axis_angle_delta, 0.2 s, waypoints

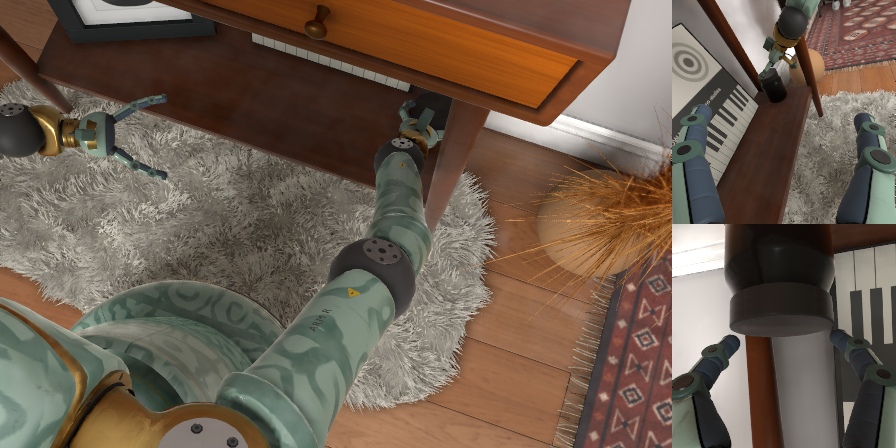R 584 -245 115, 75 -13 -65, 16 99 -1, 55, tips 0 -33 97, 0 33 97. L 380 81 249, 34 -92 -20, -88 -24 -40, 83, tips 0 50 96, 0 -49 97. Camera 201 -220 998, 19 6 -98, 33 -94 0

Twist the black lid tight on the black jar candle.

right position: -0.6 0.1 0.3; rotation: 0.27 0.63 0.73 2.0; gripper: 4.3; thumb: 0.0 0.5 -0.1; index: 0.0 -1.0 -0.1
left position: -0.1 0.0 0.0; rotation: -0.41 -0.43 0.80 0.2
